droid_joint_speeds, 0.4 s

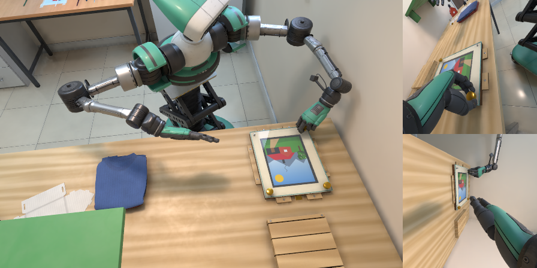R joints 108 103 -79 133 -75 41 110, 496 -293 190, 76 -12 -64, 17 99 1, 30, tips 55 104 74, 27 144 97, 5 153 102, -18 145 97, -40 123 85. L joints 106 51 -94 76 125 -73 -73, 589 217 37, 1 1 -100, 2 100 1, 16, tips 16 -31 124, 24 -61 125, 5 -63 125, -10 -43 56, -22 -42 51. Torso joints 134. Base. Camera 877 -461 922, -49 28 -82, 58 82 -6

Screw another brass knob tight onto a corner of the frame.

[0.00, 0.01, 0.00, 0.00, 0.01, 0.00, 0.00, 0.69, 0.000, 0.000, 0.000, 0.000, 0.000, 0.000, 0.000, 0.000, 0.000, 0.000, 0.000, 0.000, 0.000, 0.000, 0.000, 0.26, 0.46, -0.30, 0.84, -0.66, 0.93, 1.78, 0.78, 0.005, 0.032, 0.009, 0.002, -0.016, 0.003, 0.000, -0.023, 0.006, 0.000, 0.000, 0.000, 0.000, 0.000, 0.000, -0.001, 0.000, 0.000, 0.000]
